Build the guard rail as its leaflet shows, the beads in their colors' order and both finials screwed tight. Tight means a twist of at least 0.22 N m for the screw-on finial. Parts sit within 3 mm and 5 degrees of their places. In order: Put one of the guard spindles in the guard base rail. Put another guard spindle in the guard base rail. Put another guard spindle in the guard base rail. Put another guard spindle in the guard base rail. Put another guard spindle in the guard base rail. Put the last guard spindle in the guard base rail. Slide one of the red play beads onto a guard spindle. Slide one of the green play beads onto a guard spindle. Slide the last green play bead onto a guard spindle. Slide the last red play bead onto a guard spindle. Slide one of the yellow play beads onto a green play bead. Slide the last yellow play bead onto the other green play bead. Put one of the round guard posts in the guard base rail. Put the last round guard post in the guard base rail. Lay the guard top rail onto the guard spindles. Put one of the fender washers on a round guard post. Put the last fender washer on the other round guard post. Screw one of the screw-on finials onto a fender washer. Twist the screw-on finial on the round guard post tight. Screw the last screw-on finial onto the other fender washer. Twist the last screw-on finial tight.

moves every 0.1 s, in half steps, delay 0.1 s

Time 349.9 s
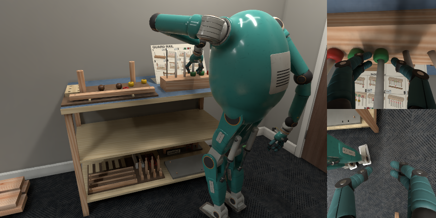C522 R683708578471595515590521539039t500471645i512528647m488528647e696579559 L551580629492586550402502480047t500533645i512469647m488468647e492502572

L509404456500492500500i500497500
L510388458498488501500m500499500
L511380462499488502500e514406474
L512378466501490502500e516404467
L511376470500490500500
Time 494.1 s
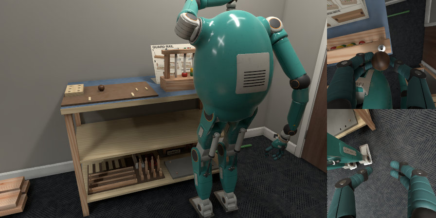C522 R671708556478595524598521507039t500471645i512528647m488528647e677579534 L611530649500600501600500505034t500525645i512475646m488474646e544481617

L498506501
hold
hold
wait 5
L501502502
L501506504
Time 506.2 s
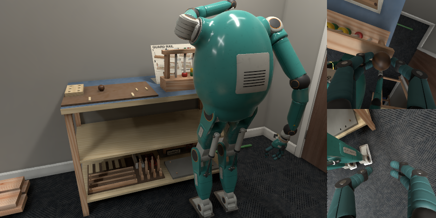C522 R671708556478595524598521507039t500471645i512528647m488528647e677579534 L610538651501600501585499553039t500530645i512474646m488473647e544496621

Lt500502500
L500498500500492500500t500501500i500498500m500498500
L500498500500450500500t500499500
L500500500500406500500t500499500
L500500500500384500500i500499500e500492500
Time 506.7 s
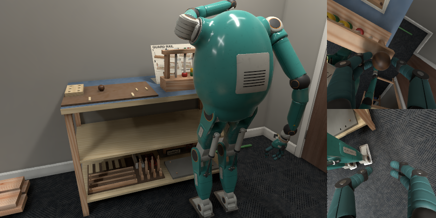C522 R671708556478595524598521507039t500471645i512528647m488528647e677579534 L610538651501600501561499579042t500530645i512472647m488471647e544496621

L502500499500380500500
L500500500500380500500
L500500500498382501500
L500500500498380501500e501492498
L500500500500380500500
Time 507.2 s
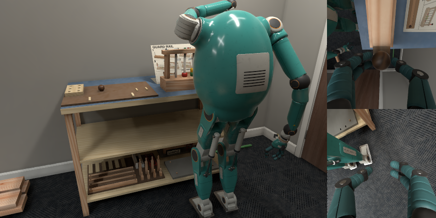C522 R671708556478595524598521507039t500471645i512528647m488528647e677579534 L610538651500600500456500590042t500530645i512471647m488471647e544495621

L500500500500380500500
L500500500500380500500
L500500500498380501500e498490499
L500500500500380500500
L500498500500380500500
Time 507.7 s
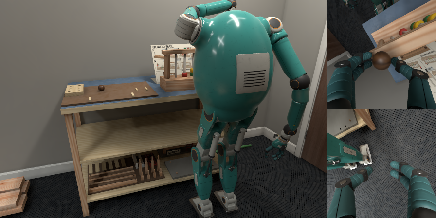C522 R671708556478595524598521507039t500471645i512528647m488528647e677579534 L610538652500600500400500500042t500530645i512471647m488471647e544493621

L500498500499380498500
L498500501499380498500e495490497
L500500500498380501500
L500498500500380500500
L500502500500380500500
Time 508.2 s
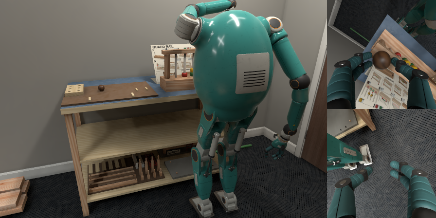C522 R671708556478595524598521507039t500471645i512528647m488528647e677579534 L610537651501600500457501410042t500530646i512471647m488471647e543491620

L500500500500380500500e496488499
L500500500499380498500
L500500500499380498500
L500498500500380500500e500484494
L500500500498380501500
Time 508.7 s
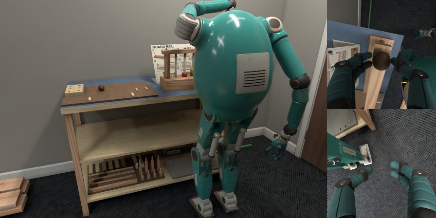C522 R671708556478595524598521507039t500471645i512528647m488528647e677579534 L610538652501600501562500421042t500530646i512471647m488471647e543488620

L500500500498380501500
L500500500500380500500
L500498500500388500500t500496500i500504500m500505500e501482496
L500500500500426500500t500495500i500505500m500506500
L500500500500468500500t500495500
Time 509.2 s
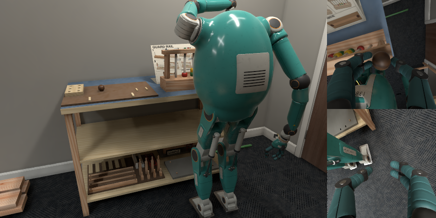C522 R671708556478595524598521507039t500471645i512528647m488528647e677579534 L610537651500600501599499510036t500528646i512474647m488474647e543485619

L500500500500490500500t500501500i500505500m500506500
L500500500t500498499i500501500m500502499
Lt500493498i500504499m500506498
Lt500487496i500506498m500508497
L500500500500510500500t500485496i500509498m500511497
L500500500500550500500i500509497
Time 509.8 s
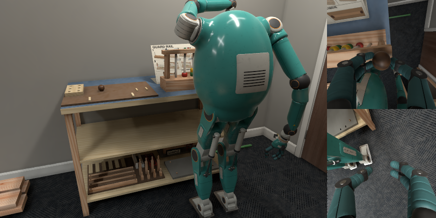C522 R671708556478595524598521507039t500471645i512528647m488528647e677579534 L610538651500600501600499510034t500526645i512476646m488476647e543485619

L500500500500594500500
L500500500500616500500m500511497e501510502
L500500500500620500500
L500500500500620500500
L500500500500620500500
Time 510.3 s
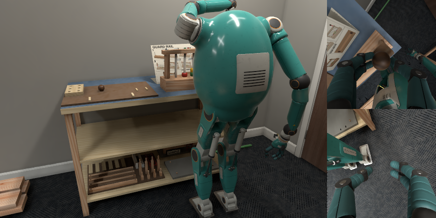C522 R671708556478595524598521507039t500471645i512528647m488528647e677579534 L610538651500600501562500421033t500526645i512476646m488476647e543488620

L500500500502620499500
L500500500502620499500e501504502
L501500502501620502500
L501500502501620502500
L501500502500620500500
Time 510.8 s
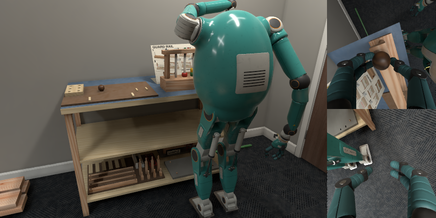C522 R671708556478595524598521507039t500471645i512528647m488528647e677579534 L610538651500600501456501410033t500526645i512476646m488476647e543491620

L501500502500620500500
L501500502500620500500e501502502
L501500502500620500500
L500498500502620499500
L500498500502620499500
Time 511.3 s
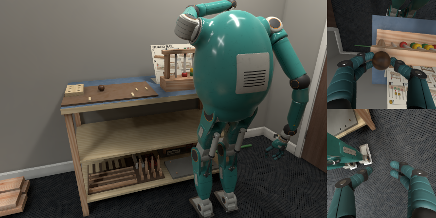C522 R671708556478595524598521507039t500471645i512528647m488528647e677579534 L610538651500600501401500489033t500526645i512476646m488476647e543493621

L501500502500620500500e502502499
L502500499501620502500
L502500499501620502500
L500500500500620500500
L500500500500620500500
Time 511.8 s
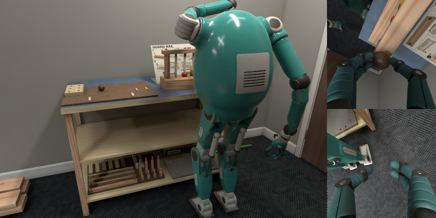C522 R671708556478595524598521507039t500471645i512528647m488528647e677579534 L610538651500600501446499584033t500526645i512476646m488476647e543495621

L500500500500620500500e500500500
L502500499500620500500
L500500500500620500500
L500500500500620500500
L500500500502612501500t500490497i500507498m500508498
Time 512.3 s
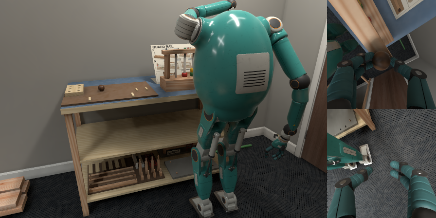C522 R671708556478595524598521507039t500471645i512528647m488528647e677579534 L610538652501600501552499585033t500526645i512476646m488476647e544496621

L500498500502574499500t500497499i500502499m500503499
L500498500500534500500t500501500i500499500m500499500
Lt500502500i500498500m500498500
Lt500503500i500497500m500497500
L500500500m500497500
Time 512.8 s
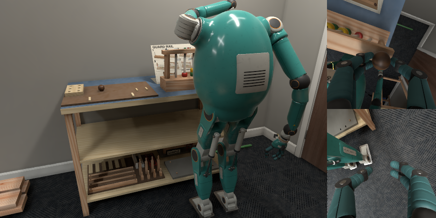C522 R671708556478595524598521507039t500471645i512528647m488528647e677579534 L610538651501600501585499553039t500529645i512473646m488473647e544497621

Li500498500
L500500500500492500500m500498500e498492501
L500500500500452500500i500499500e496492501
L500500500500406500500i500499500
L500500500500384500500
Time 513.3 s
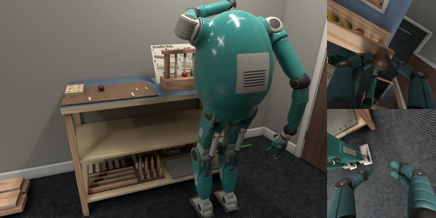C522 R671708556478595524598521507039t500471645i512528647m488528647e677579534 L610538652500600501561499579042t500530645i512472646m488471647e543496622

L500500500499380498500e499494498
L500500500499380498500
L500500500500380500500
L500502500498380499500
L500500500498380499500e498492499
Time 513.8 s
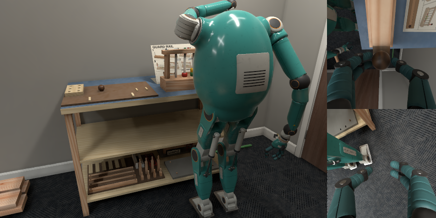C522 R671708556478595524598521507039t500471645i512528647m488528647e677579534 L610538652501600501446500584042t500530645i512472646m488471647e543495621

L500500500500382500500
L500500500500382500500
L500500500499380498500
L500500500499380498500e498490499
L500500500498380501500
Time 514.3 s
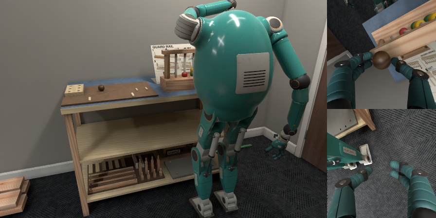C522 R671708556478595524598521507039t500471645i512528647m488528647e677579534 L610538652500600501401501489042t500530645i512471646m488471647e543493621

L500498500498378501500
L500500500499380498500
L500500500499380498500e496490499
L500500500500380500500
L500500500500380500500
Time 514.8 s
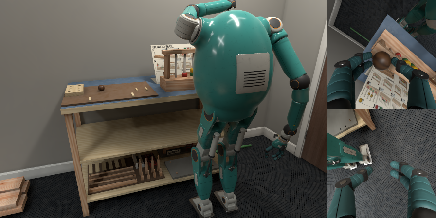C522 R671708556478595524598521507039t500471645i512528647m488528647e677579534 L610538652500600501457501410042t500530645i512471646m488471647e543491620

L499500498499380498500
L500500500499380498500e497486497
L500500500500382500500
L500500500500380500500
L500500500499380498500
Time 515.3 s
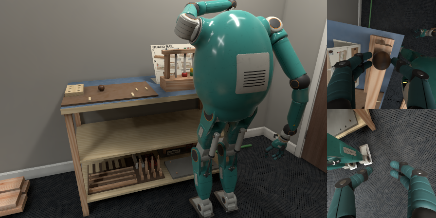C522 R671708556478595524598521507039t500471645i512528647m488528647e677579534 L610538651500600501570501429042t500530645i512471646m488471647e543488620

L500500500499380498500e499484496
L500500500498380499500
L500500500500388500500t500496500i500503501m500505500
L500500500500426500500t500495500i500504501m500506500
L500500500500468500500t500495500i500505500
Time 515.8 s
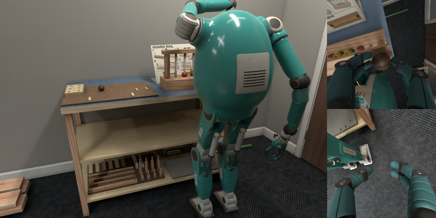C522 R671708556478595524598521507039t500471645i512528647m488528647e677579534 L610538651501600501600499510036t500528646i512474647m488474647e543485619

L500500500500490500500t500499500i500506500m500506500
L500500500t500497499i500502499m500503499
Lt500492498i500505499m500506498
Lt500487496i500508497m500509497
L500500500500508500500t500485496i500510497m500511497
L500500500500550500500
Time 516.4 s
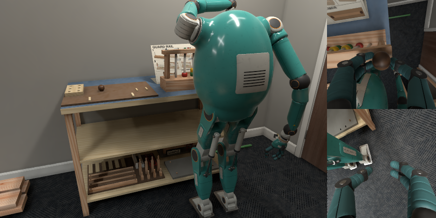C522 R671708556478595524598521507039t500471645i512528647m488528647e677579534 L610538651501600501599499511034t500526645i512476647m488476647e543486619

L500500500500594500500i500510497m500511497e501506502
L500500500501616502500
L500500500501620502500
L500500500500620500500
L500500500500620500500
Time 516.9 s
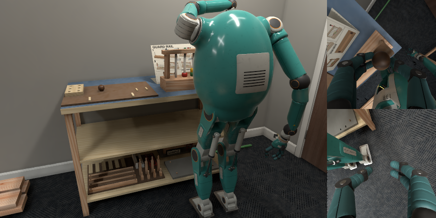C522 R671708556478595524598521507039t500471645i512528647m488528647e677579534 L610538651500600501562501421033t500526645i512476647m488476647e543489620

L501500502501620502500e501504502
L501500502501620502500
L501500502502620501500
L501500502502620499500
L501500502500620500500e500506500
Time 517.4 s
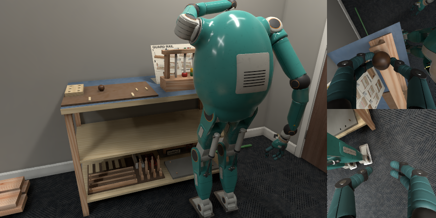C522 R671708556478595524598521507039t500471645i512528647m488528647e677579534 L610538651500600502466502406033t500526645i512476646m488476647e543492621

L501500502501620502500
L501500502502620501500
L501500502500620500500
L501500502500620500500e500504500
L502500499501620502500
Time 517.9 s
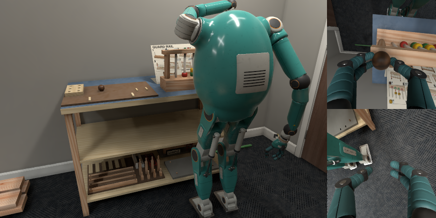C522 R671708556478595524598521507039t500471645i512528647m488528647e677579534 L610538651500600501400500500033t500526645i512476646m488476647e543493621

L502500499502620501500
L500500500500620500500
L500500500500622500500
L502500499501620502500e501500502
L502500499501620502500
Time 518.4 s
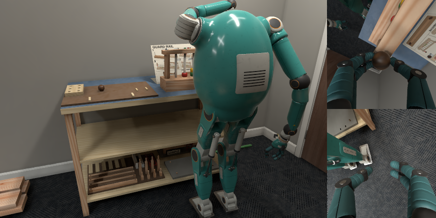C522 R671708556478595524598521507039t500471645i512528647m488528647e677579534 L610538651501600502447499585033t500526645i512476646m488476647e543495621

L500500500500620500500
L500500500500620500500
L500500500501620502500e501500498
L500500500502620501500
L500500500502614501500t500489497i500507499m500508498
